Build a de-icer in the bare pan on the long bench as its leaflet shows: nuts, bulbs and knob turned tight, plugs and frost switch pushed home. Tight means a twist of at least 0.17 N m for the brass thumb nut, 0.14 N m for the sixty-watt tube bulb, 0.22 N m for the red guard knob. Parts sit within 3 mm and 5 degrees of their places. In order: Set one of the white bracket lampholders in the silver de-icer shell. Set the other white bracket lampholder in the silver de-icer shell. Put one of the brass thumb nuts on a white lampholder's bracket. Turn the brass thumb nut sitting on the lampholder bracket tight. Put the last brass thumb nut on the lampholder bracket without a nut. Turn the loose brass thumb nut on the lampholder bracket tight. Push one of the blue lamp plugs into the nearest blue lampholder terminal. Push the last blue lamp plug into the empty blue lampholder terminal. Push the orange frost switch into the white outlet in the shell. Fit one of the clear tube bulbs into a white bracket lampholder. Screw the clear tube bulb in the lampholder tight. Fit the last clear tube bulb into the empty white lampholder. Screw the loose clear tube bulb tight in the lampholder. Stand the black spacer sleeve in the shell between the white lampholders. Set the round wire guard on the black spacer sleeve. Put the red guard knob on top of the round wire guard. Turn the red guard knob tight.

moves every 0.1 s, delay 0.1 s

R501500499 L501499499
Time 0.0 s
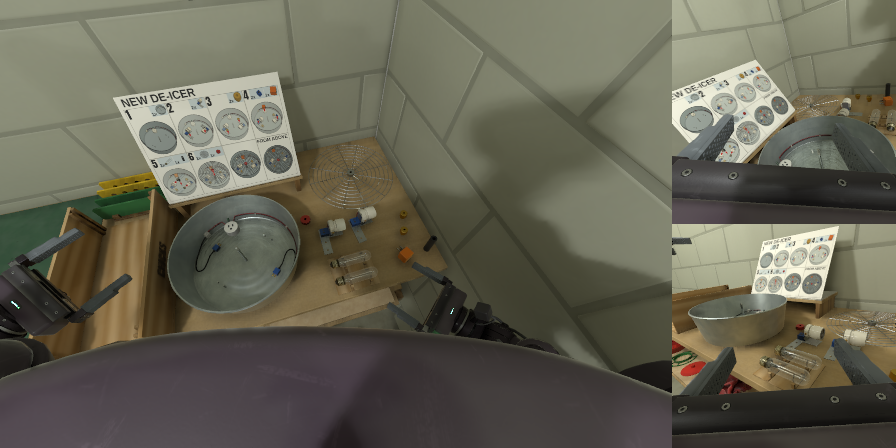C560 R544647298420507559559498581110e611590198 L400605298560507580574535442110e382531212

B501504505
B503513518
B505526535
B507537550
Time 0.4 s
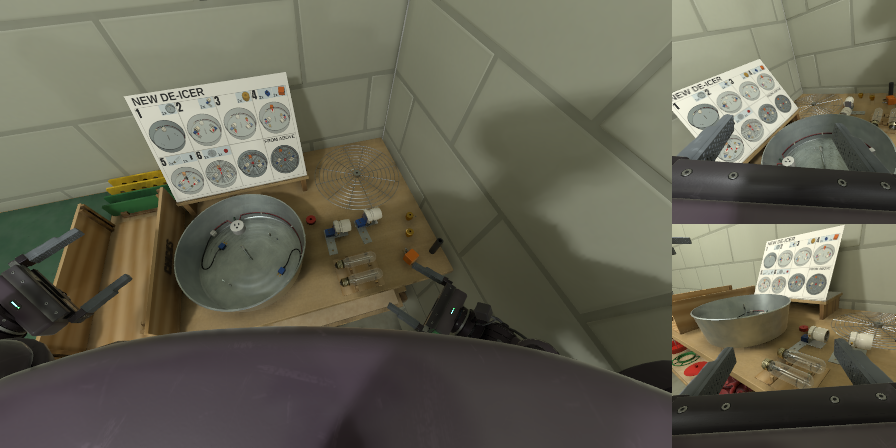C559 R543648298420506559559499581110e609590199 L399604298559507580574535442110e379531212

L492503501 B509544559
B509547563
B508546561
B507540554
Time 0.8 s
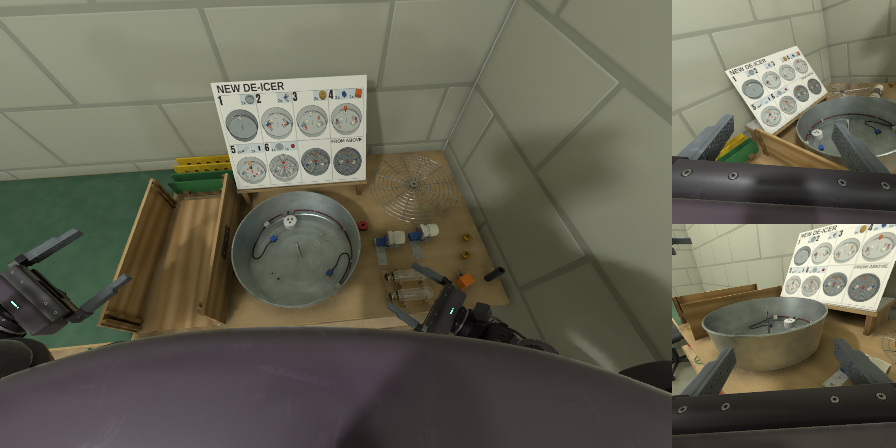C560 R544647297420507559559498581110e613590197 L400606297560507580574534442110e384531211

B506530541
B504518525
hold
hold
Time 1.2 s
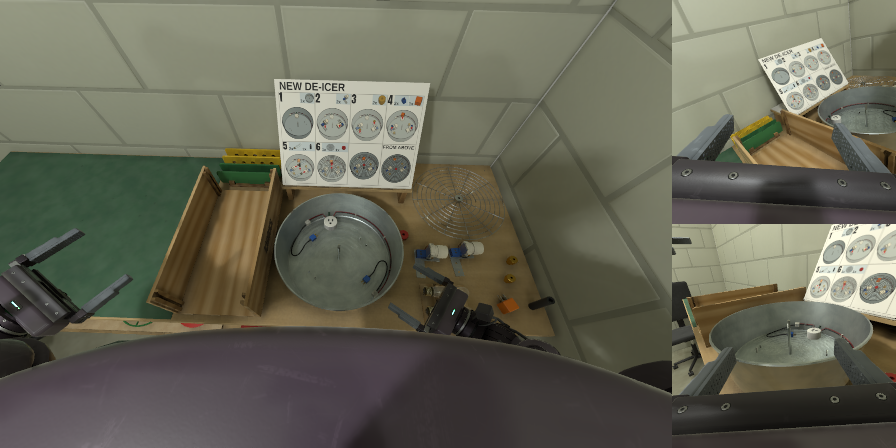C560 R545647298420507559559498580110e614590198 L402606298560507580574534442110e385531212

R503500500
hold
hold
hold
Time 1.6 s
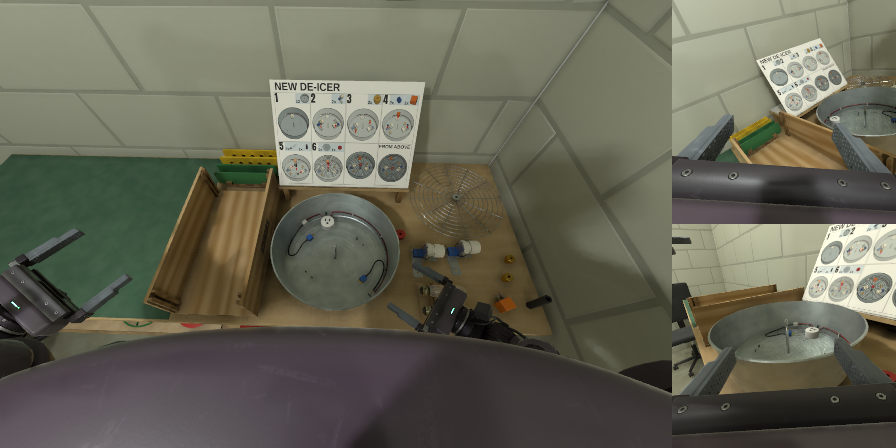C560 R543648298420507559559499581110e611590198 L400605298559507580574535442110e382531212

hold
hold
hold
hold
